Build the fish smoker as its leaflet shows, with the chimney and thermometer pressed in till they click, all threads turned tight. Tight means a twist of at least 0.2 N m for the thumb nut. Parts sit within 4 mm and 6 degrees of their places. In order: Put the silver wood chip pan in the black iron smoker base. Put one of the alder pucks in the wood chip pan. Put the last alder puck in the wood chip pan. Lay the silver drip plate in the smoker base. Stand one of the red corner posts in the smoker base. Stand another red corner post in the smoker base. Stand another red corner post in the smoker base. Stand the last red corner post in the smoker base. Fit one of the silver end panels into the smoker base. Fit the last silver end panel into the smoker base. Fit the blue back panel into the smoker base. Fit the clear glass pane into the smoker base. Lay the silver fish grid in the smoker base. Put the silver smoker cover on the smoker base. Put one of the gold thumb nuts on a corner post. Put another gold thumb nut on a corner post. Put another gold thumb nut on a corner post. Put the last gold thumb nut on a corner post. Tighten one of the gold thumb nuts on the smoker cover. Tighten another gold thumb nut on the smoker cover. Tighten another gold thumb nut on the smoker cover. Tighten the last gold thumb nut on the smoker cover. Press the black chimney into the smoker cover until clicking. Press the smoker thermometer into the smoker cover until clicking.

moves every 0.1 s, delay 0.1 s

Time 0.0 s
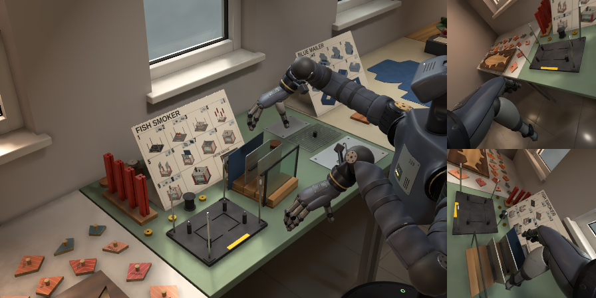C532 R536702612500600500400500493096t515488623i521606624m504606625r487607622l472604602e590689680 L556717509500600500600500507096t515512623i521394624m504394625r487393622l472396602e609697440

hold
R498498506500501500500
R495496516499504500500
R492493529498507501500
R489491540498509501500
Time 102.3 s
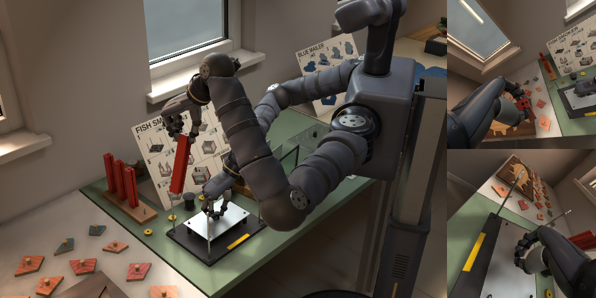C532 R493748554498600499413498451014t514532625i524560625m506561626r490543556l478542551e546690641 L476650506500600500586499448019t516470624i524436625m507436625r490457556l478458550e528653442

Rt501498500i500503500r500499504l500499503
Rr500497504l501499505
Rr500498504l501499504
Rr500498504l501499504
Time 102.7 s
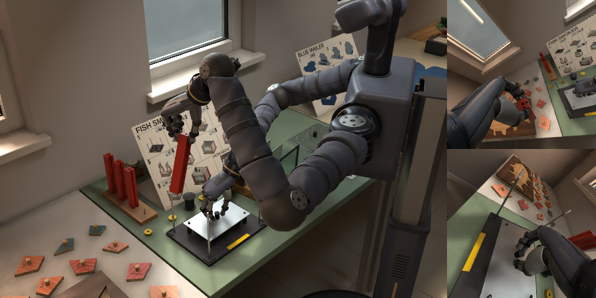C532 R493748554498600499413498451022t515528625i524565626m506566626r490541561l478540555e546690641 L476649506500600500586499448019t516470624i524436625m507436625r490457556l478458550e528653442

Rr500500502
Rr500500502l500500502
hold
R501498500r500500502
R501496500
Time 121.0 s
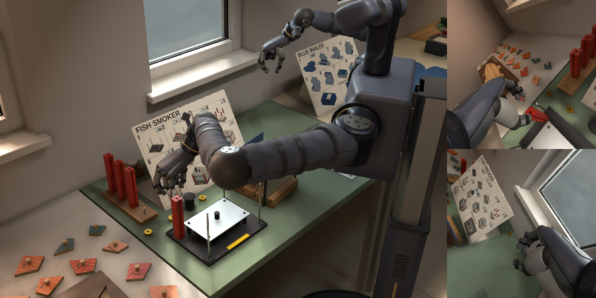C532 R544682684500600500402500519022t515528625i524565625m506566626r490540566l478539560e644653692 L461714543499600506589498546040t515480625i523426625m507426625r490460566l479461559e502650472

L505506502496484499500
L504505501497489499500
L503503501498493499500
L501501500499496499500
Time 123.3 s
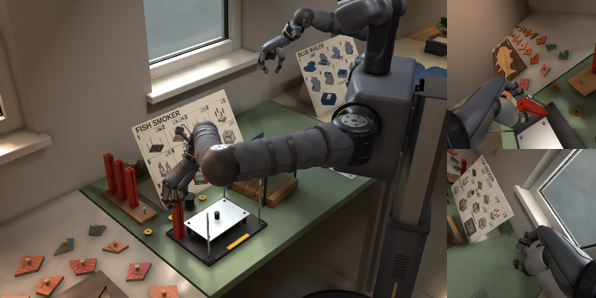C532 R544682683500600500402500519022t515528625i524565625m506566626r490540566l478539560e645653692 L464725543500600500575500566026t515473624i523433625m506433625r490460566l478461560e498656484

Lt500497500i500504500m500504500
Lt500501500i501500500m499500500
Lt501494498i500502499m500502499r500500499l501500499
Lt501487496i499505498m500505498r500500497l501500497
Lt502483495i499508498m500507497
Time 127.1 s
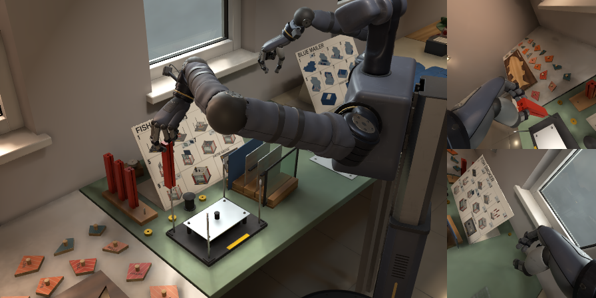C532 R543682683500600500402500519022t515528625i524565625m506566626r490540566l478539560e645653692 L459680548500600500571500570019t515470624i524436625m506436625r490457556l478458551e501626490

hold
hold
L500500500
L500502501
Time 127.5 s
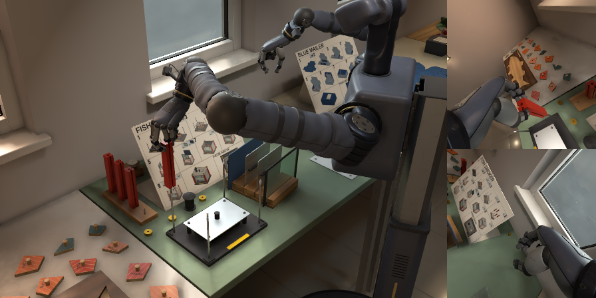C532 R543682683500600500402500519022t515528625i524565625m506566626r490540566l478539560e645653692 L459680548500600500572500570019t515470624i524436625m506436625r490457556l478458551e501626490

L500504502i498508497m500507497
L500504502
L500504502
L500504501
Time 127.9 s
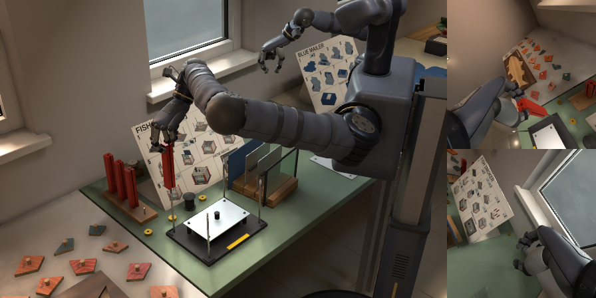C532 R543682683500600500402500519022t515528625i524565625m506566626r490540566l478539560e645653692 L458682549500600500572500570019t515470624i523437625m506436625r490457556l478458551e501626490

L500504500
L500503499
L501504499
L500499500
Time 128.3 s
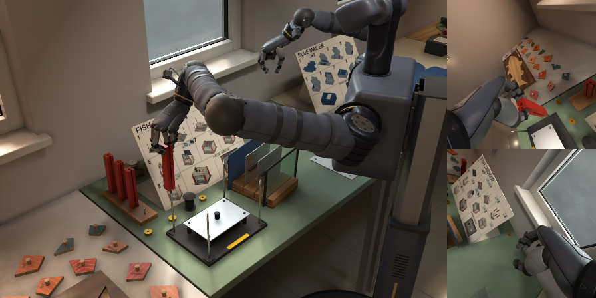C532 R544682683500600500402500519022t515528625i524565625m506566626r490540566l478539560e645653692 L458683549499600500572501570019t515470624i523437625m506436625r490457556l478458551e501627491

hold
hold
hold
hold
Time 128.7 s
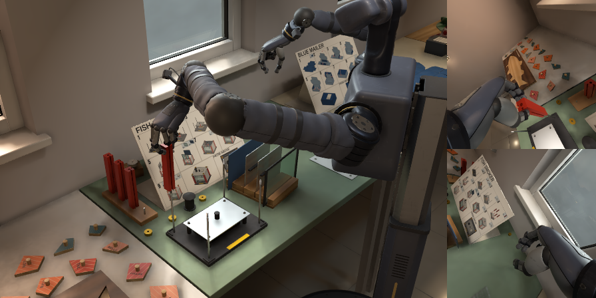C532 R543682683500600500402500519022t515528625i524565625m506566626r490540566l478539560e645653692 L458683550500600500572500570019t515471624i523437625m506436624r490457556l478458551e501627491

hold
L501496500
L500493500
L500494500
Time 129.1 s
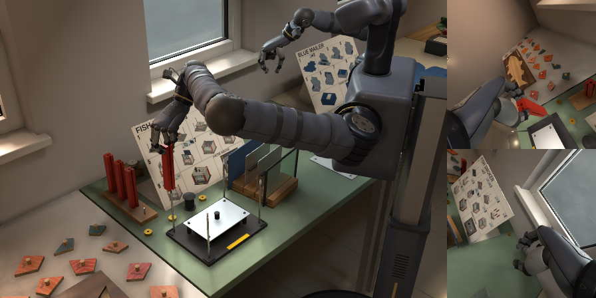C532 R543682683500600500402500519022t515528625i524565625m506566626r490540566l478539560e645653692 L458683550500600500572500570019t515471624i523437625m506436624r490457556l478458551e501627491

hold
Lt500485496
hold
hold
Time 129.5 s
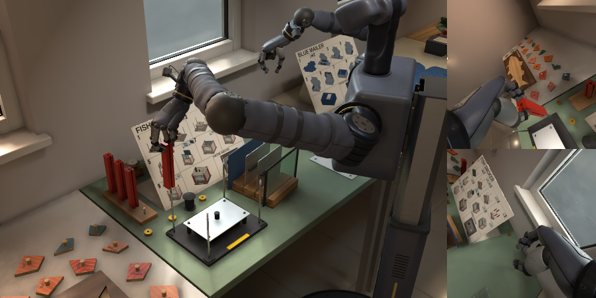C532 R543682683500600500402500519022t515528625i524565625m506566626r490540566l478539560e645653692 L458681550500600500572500570019t514471624i523437625m506436624r490457556l478458551e501626491

hold
hold
L502500500
L503501499
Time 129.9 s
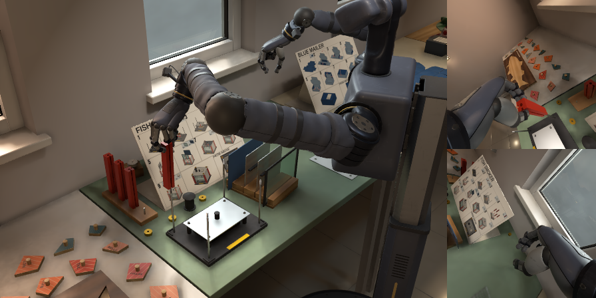C532 R543682683500600500402500519022t515528625i524565625m506566626r490540566l478539560e645653692 L458681550500600500572500570019t514471624i523437625m506436625r490457556l478458551e501626491

L503502499
L502503500
L501504500
L501504500
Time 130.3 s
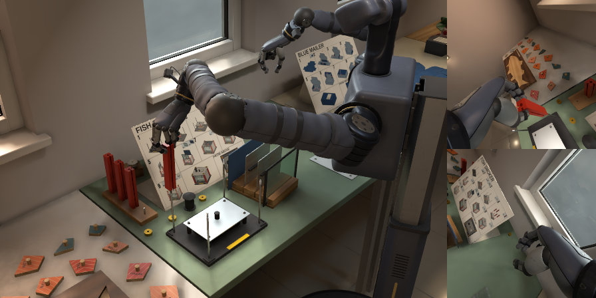C532 R543682683500600500402500519022t515528625i524565625m506566626r490540566l478539560e645653692 L459683549500600500571500570019t514471624i523437625m506436625r490457556l478458551e501627490

L500503500
L500503500
L500502500
L501501500
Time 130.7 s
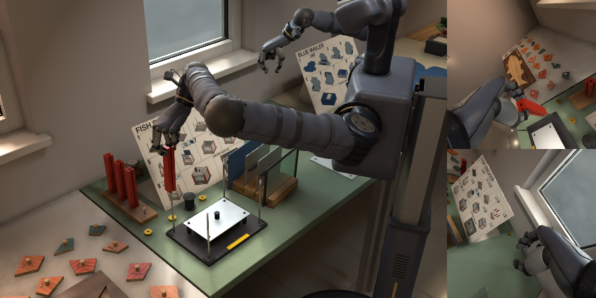C532 R543682683500600500402500519022t515528625i524565625m506566626r490540566l478539560e645653692 L459684549500600500571500570019t514471624i523437625m506436625r490457556l478458551e500628490

Lt502485495i500507498
hold
hold
L499507499501499499500
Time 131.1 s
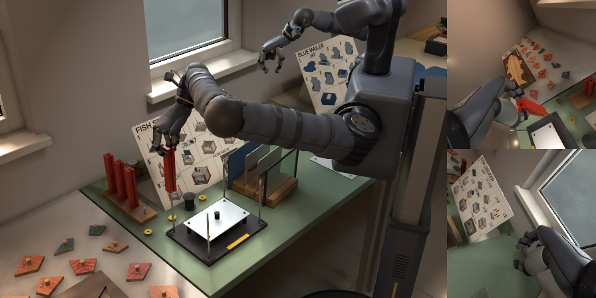C532 R543682683500600500402500519022t515528625i524565625m506566626r490540566l478539560e645653692 L459685550500600500572500570019t514471624i524437625m506436625r490457556l478458551e500628490

L498516498501498499500
L498520498501497499500
L499522498501498499500
L499526499501499499500e497510501
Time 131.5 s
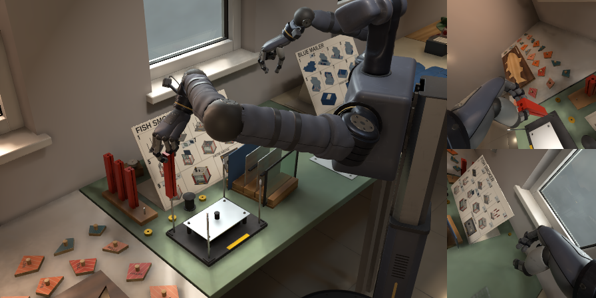C532 R543682683500600500402500519022t515528625i524565625m506566626r490540566l478539560e645653692 L459691549501600501570499572019t514471624i524437625m506436625r490457556l478458551e499631490

L500531499e496512503
L501536500500499499500e495516504
L501540500e495518505
L500540500500500499500e495519506
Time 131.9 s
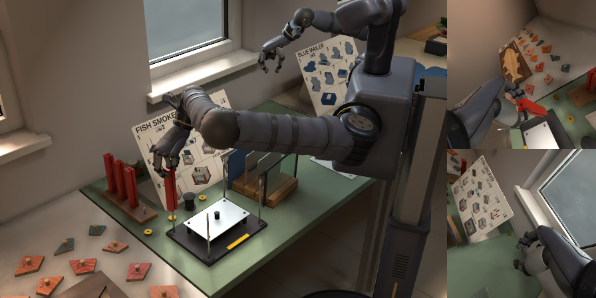C532 R544682683500600500402500519022t515528625i524565625m506566626r490540566l478539560e645653692 L459704549502600502568497573019t514471624i524437625m506436625r490457556l478458551e497637491

L500537500t503485496e496518504
L500530500e497515504
L500521500e498510504
L500510500
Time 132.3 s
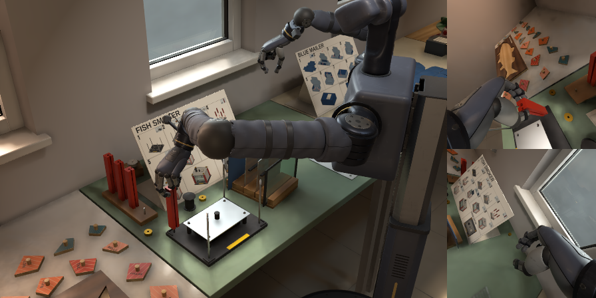C532 R543682683500600500402500519022t515528625i524565625m506566626r490540566l478539560e645653692 L459721549504600501568497573019t515471624i524437625m506436625r490457556l478458551e496645494

hold
hold
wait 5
L501500501500500499500
L501502501
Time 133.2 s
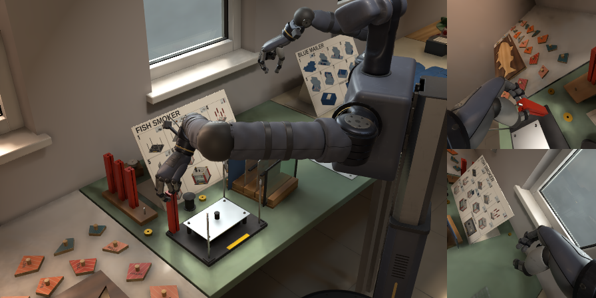C532 R543682683500600500402500519022t515528625i524565625m506566626r490540566l478539560e645653692 L459724549503600501568497573019t515471624i524437625m506436625r490457556l478458551e495646494

L500504501
L500504500501501501500
L501503500501501502500
L501502500500500502500
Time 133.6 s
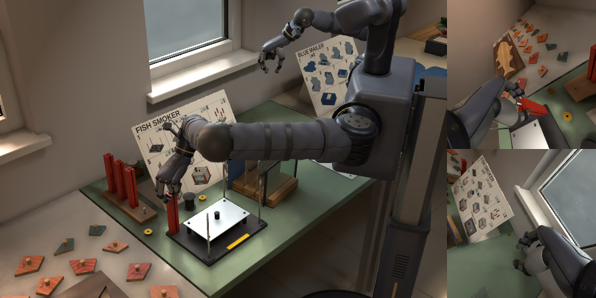C532 R543682683500600500402500519022t515528625i524565625m506566626r490540566l478539560e645653692 L459725549504600502569496572019t515471624i524437625m506436625r490457556l478458551e495647494

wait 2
Lt501491498i499505499m500504499
Lt500498500i500501500m500501500
Lt500501500i500499500m500499500
Lt500502500i500498500m500498500
Lt500504500i500496500m500496500
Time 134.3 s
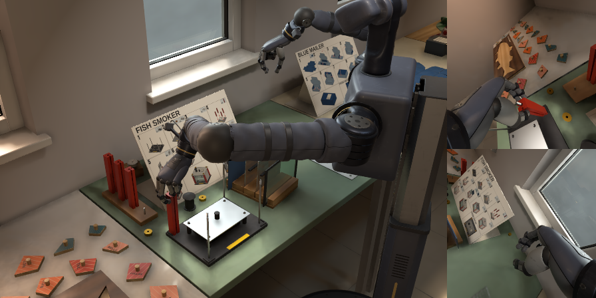C532 R544682683500600500402500519022t515528625i524565625m506566626r490540566l478539560e645653692 L459725549502600502569497572022t515472624i524435625m506435625r490457556l478458551e495647494

Lt500506500i500494500m500494500r500501501l500501501
Lr500501502
L500500500i500496500r500502506l500501504
Lr500501504l501503505
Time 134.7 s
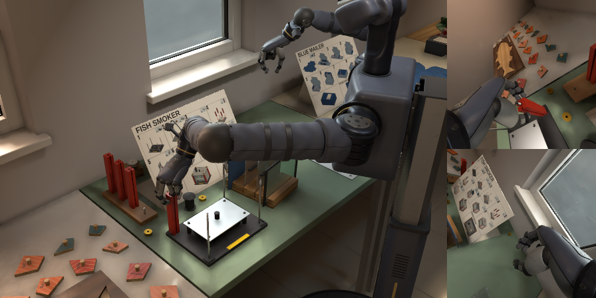C532 R544682683500600500402500519022t515528625i524565625m506566626r490540566l478539560e645653692 L459726549502600502569497572034t515477624i524429625m506429625r490458557l478459552e495647494

Lm500499500r500503504l501502506
Lr500501505
Ll500499503
Lr500499503l500500502
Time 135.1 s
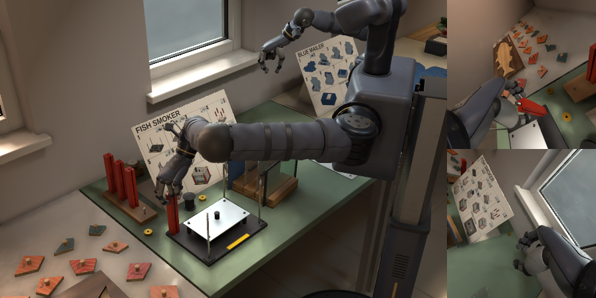C532 R544682683500600500402500519022t515528625i524565625m506566626r490540566l478539560e645653692 L459726549502600502569497572035t515478624i524428625m506428625r490460564l479461558e495647494

hold
L500498500r500500501
L500496500
L500493500
L500488500
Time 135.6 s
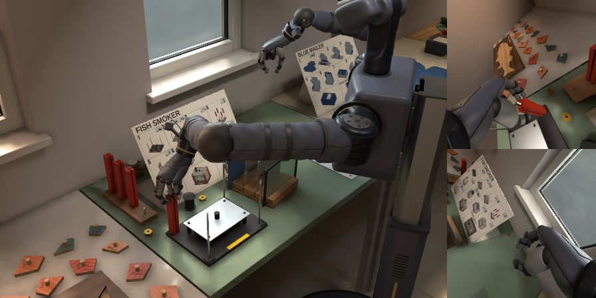C532 R543682683500600500402500519022t515528625i524565625m506566626r490540566l478539560e645653692 L459725549502600502569497572035t515478624i524428625m506428625r490460566l478461559e495647494

L500484500
L500482500
L500485499
L500492499
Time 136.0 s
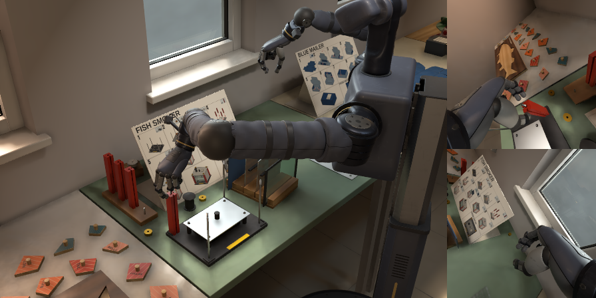C532 R544682683500600500402500519022t515528625i524565625m506566626r490540566l478539560e645653692 L459719549502600502569497572036t515478624i524428625m506428625r490460566l478461559e496644493

L500498500
hold
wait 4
L500501499
hold
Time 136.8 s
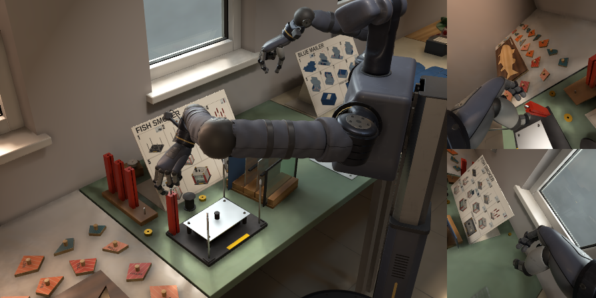C532 R544682683500600500402500519022t515528625i524565625m506566626r490540566l478539560e645653692 L459717549502600502569497572036t515478624i524428625m506428625r490460566l478461559e496643493

hold
hold
L499494502t500503500i500498500m500498500
L495489504
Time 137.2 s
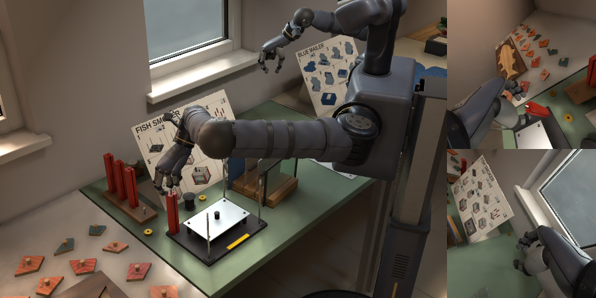C532 R544682683500600500402500519022t515528625i524565625m506566626r490540566l478539560e645653692 L459717549502600502569497572036t515478624i524428625m506428625r490460566l478461559e496643493

L488489511500501500500e499493512
L481491518500502500500
L478491527499502501500
L477491533499502501500
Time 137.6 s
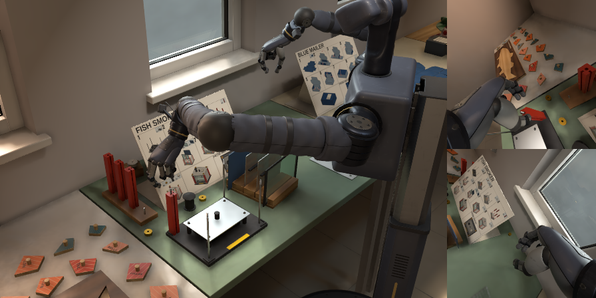C532 R544682683500600500402500519022t515528625i524565625m506566626r490540566l478539560e645653692 L452712555502600502570497571040t514481624i524426625m506426625r490460566l478461559e496641497

L479492531
L483493525500501501500
L488495518
L492496511
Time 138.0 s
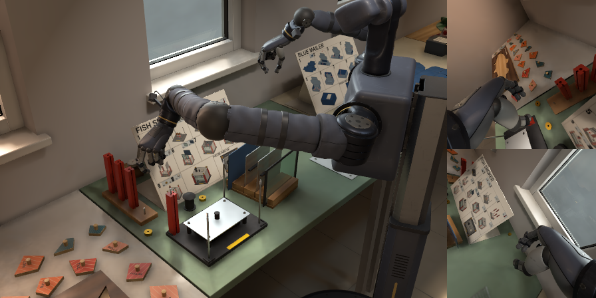C532 R543682684500600500402500519022t515528625i524565625m506566626r490540566l478539560e645653692 L444709567501600500572499570040t515481624i524426625m506426625r490460566l478461559e495642511

L496498505500500501500
hold
hold
hold
B505500500
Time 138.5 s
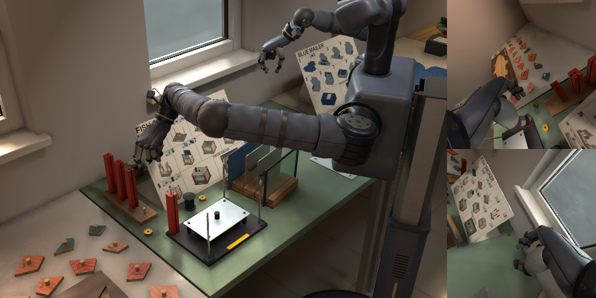C532 R543682683500600500402500519022t515528625i524565625m506566626r490540566l478539560e645653692 L442708569501600500572499570040t515481624i524426625m506426625r490460566l478461559e495643515

B517500500
B530500501
B537500501
L494504502 B533500501
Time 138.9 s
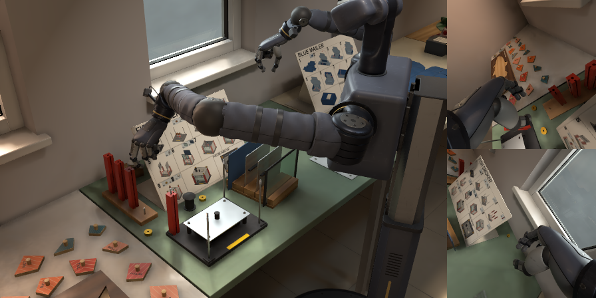C532 R539681685499600500402499519022t515528625i524565625m506566626r490540566l478539560e638653694 L437707571500600501572500570040t515481624i524426625m506426625r490460566l478461559e488643518

B519500501
hold
hold
hold
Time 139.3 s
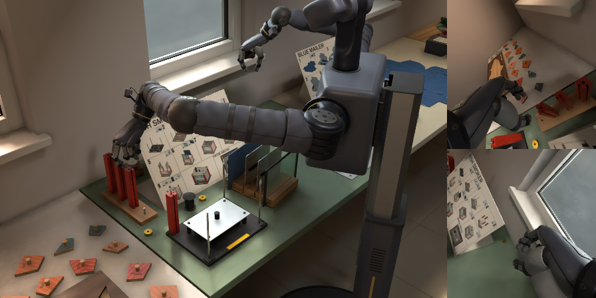C532 R525683690501600500402501518022t515528625i524565625m506566626r490540566l478539560e629653697 L425710575502600500571499570040t515481624i524426625m506426625r490460566l478461559e480643520

hold
hold
hold
hold
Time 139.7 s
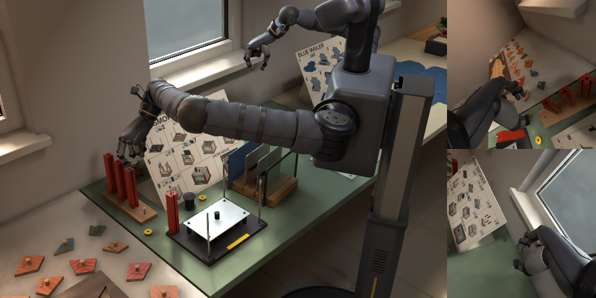C532 R530681688499600500402499518022t515528625i524565625m506566626r490540566l478539560e630653697 L429707574500600501571500570040t515481624i524426625m506426625r490460566l478461559e480643521

hold
hold
R502499499 L499503504
L492511510
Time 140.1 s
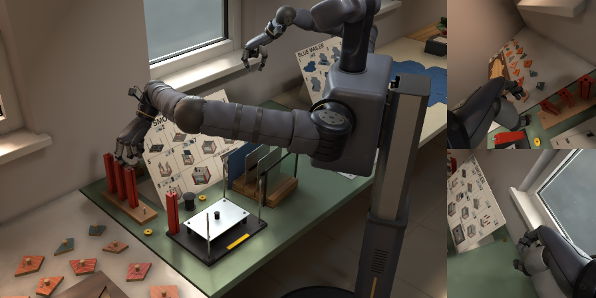C532 R529682689500600500402500518022t515528625i524565625m506566626r490540566l478539560e629653698 L428708574500600501571499570040t515481624i524426625m506426625r490460566l478461559e480643521

L490514512
L491512512500501501500
L495508509
L498506506
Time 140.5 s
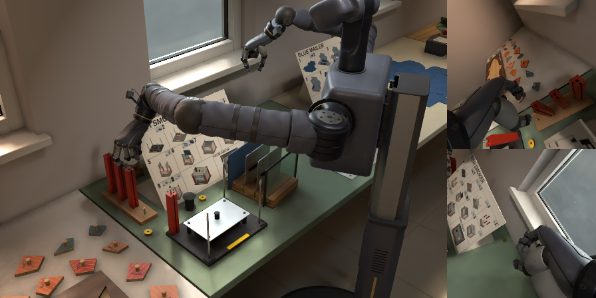C532 R528682689500600500402500518022t515528625i524565625m506566626r490540566l478539560e629653698 L424713579500600500572500570040t515481624i524426625m506426625r490460566l478461559e480647527

hold
L499502501
L499501500
hold
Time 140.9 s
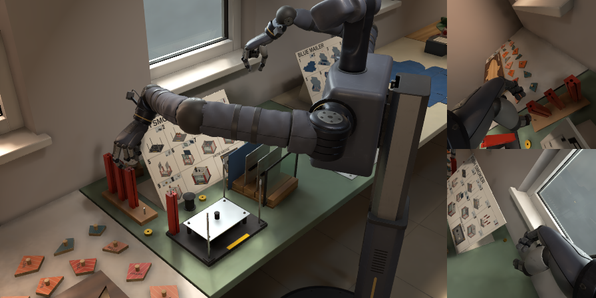C532 R528682689500600500402500518022t515528625i524565625m506566626r490540566l478539560e629653698 L423714581500600500572500570040t515481624i524426625m506426625r490460566l478461559e481648529

hold
L499506501t500496500i500503500m500503500
L497513501t501495500i500502500m500502500
L498517501t500497500i500502500m500503500
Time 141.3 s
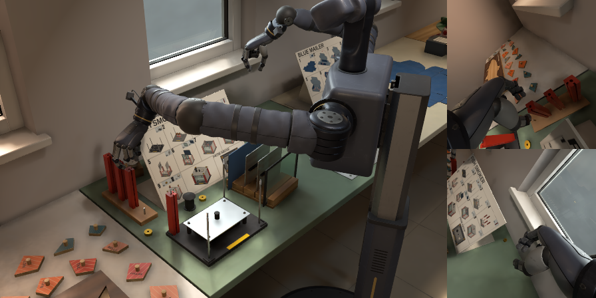C532 R529682689500600500402500518022t515528625i524565625m506566626r490540566l478539560e629653698 L423715581500600501572500570039t515480624i524427625m506426625r490460566l478461559e481649530

L499516500499500500500t501496500i500502500
L500515500t501490498i499505499m500505499r500500497l501499498
L500512500t500498500i500501500m500501500r499500500l501500500
L500507500t500503500m500499500r500500501
